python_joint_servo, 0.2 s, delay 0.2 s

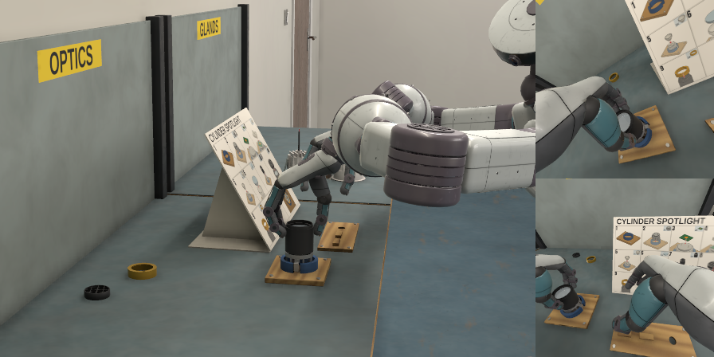R joints 110 43 -68 134 51 -75 99, 624 52 144, 0 55 -84, 100 1 1, 48, tips 21 11 153, 21 104 155, 8 55 93. L joints 139 66 -98 136 59 -88 88, 626 252 100, -1 1 -100, -95 -30 0, 52, tips 22 -20 153, 34 -91 154, 9 -93 155. Torso joints 279. Base. Camera 149 1928 600, 30 -93 -22, -95 -31 1
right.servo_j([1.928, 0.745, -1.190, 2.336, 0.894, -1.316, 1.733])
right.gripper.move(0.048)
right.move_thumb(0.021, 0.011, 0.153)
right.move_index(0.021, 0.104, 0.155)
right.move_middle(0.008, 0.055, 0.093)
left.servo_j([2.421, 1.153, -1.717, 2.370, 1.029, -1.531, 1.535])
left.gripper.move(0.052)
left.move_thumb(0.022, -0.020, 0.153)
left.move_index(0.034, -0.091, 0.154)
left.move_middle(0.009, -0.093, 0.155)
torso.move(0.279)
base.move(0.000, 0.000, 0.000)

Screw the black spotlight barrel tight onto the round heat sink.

right.servo_j([1.930, 0.745, -1.189, 2.336, 0.895, -1.318, 1.733])
left.servo_j([2.402, 1.312, -1.694, 2.305, 1.256, -1.070, 0.698])
left.gripper.move(0.037)
left.move_thumb(0.022, -0.030, 0.152)
left.move_index(0.033, -0.087, 0.154)
left.move_middle(0.009, -0.087, 0.154)
torso.move(0.278)
